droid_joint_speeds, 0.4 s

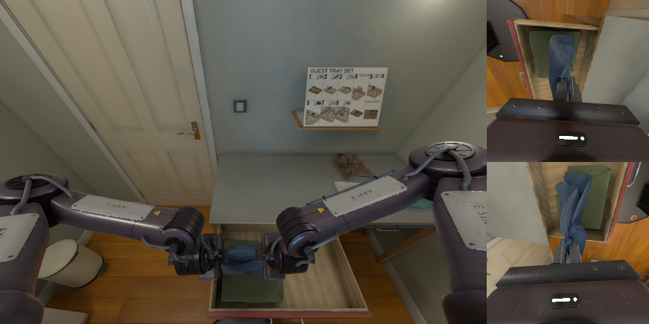R joints 93 31 -121 134 -57 -37 92, 322 -63 1052, 30 18 -94, -95 -1 -31, 6. L joints 79 39 -108 135 -66 -42 87, 321 73 1051, 31 -18 -93, 95 1 31, 4. Torso joints 929. Base. Head 0 43. Camera 139 0 1645, 73 0 -68, 0 -100 0

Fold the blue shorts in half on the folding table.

[-0.32, 0.16, 0.32, -0.02, -0.25, -0.09, -0.12, 0.94, -0.10, 0.03, 0.11, 0.00, -0.07, -0.02, -0.03, 0.95, -0.001, 0.000, 0.000, 0.000, 0.00, 0.00]
